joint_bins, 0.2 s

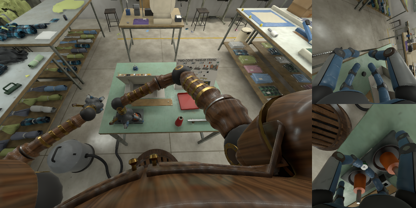R joints 5 71 -111 97 67 -72 110, 481 153 32, 0 0 -100, 98 -19 0, 17, tips 0 -18 162, 121 0 174, 0 18 162, -122 0 174. L joints 83 64 -122 124 -1 -66 -84, 661 382 137, 76 19 -62, 52 40 76, 44, tips 0 32 179, 32 0 178, 0 -32 179, -32 0 179. Torso joints 420. Base. Head -11 58. Camera 103 -10 869, 51 -11 -85, -20 -98 0

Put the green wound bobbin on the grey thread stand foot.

128 127 127 127 127 129 128 3 128 128 128 128 128 128 128 128 128 128 128 128 128 128 128 128 128 128 128 58 128 128 128 128 128 128 128 128 128 128 128 128 128 128 128 128 128 128
